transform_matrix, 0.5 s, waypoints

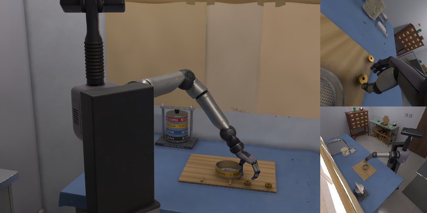R -164 -601 58, 1 1 -100, -91 -41 -1, 41, tips 12 13 105, 18 66 106, 3 66 105, -11 66 102. Base. Camera -1193 630 800, 77 -57 -27, -59 -80 0
matrix: 0.405 -0.914 0.006 -0.164 -0.914 -0.405 0.005 -0.601 -0.002 -0.007 -1.000 0.058; gripper: 0.041; thumb: 0.012 0.013 0.105; index: 0.018 0.066 0.106; middle: 0.003 0.066 0.105; ring: -0.011 0.066 0.102
base: 0.000 0.000 0.000

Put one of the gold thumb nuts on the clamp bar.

matrix: 0.398 -0.917 -0.003 -0.163 -0.917 -0.398 -0.006 -0.601 0.004 0.005 -1.000 0.025; thumb: 0.013 0.013 0.105; middle: 0.003 0.065 0.105
